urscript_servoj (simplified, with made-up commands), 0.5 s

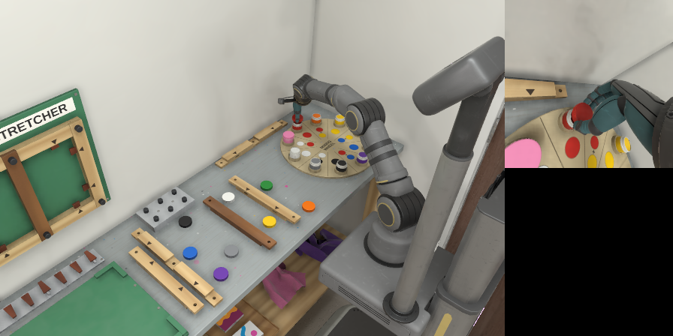R joints 21 43 0 66 -26 41 44, 609 -258 61, 0 0 -100, 64 -77 0, 33, tips 13 15 105, 18 61 105, 3 61 105. Torso joints 496. Base. Camera -224 878 1019, 52 -55 -65, -74 -68 -1
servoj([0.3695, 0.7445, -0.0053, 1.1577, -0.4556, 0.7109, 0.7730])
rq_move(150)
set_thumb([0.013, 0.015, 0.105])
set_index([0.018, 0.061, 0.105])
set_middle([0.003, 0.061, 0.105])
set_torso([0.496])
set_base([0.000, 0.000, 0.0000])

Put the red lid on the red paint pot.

servoj([0.3683, 0.7527, -0.0132, 1.1713, -0.4616, 0.6874, 0.7838])
rq_move(197)
set_thumb([0.014, 0.034, 0.101])
set_index([0.017, 0.048, 0.102])
set_middle([0.004, 0.054, 0.103])
